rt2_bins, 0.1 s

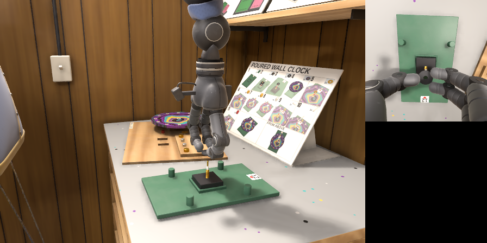R 622 -239 95, 0 1 -100, 1 100 1, 17, tips 0 -23 158, 15 17 160, -15 16 160. Camera 385 -804 337, 29 92 -27, 95 -30 0

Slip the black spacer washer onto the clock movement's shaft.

0 128 128 123 128 128 128 251 128 128 128 128 128 128 128 128 128
